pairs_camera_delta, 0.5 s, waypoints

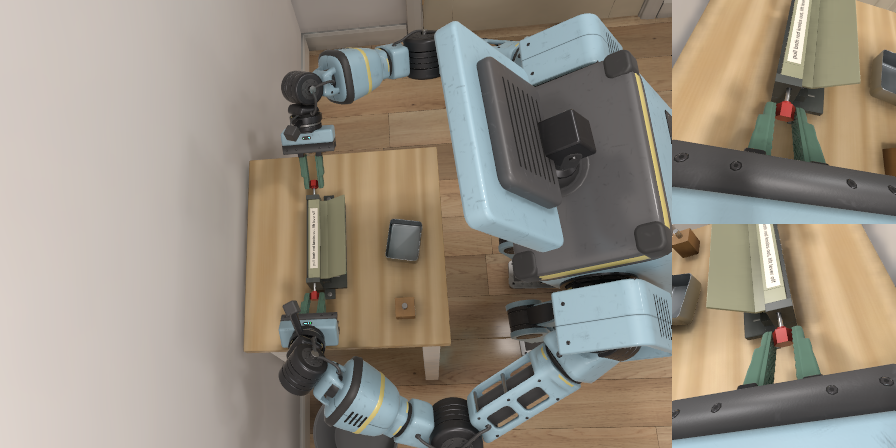R -48 -92 1468, 11 93 35, -99 7 13, 20. L -44 157 1378, 7 -51 86, 99 -6 -12, 20. Base. Camera 1392, -14 -33 -93

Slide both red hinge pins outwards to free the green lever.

R: position x=+0 y=-3 z=+1 rotation rx=+0.2 ry=+0.2 rz=+0.4 grip=+16 | L: position x=-1 y=+3 z=-1 rotation rx=+0.2 ry=-0.1 rz=+0.0 grip=+16 | base forward=+0 left=+0 turn_left=+0.0
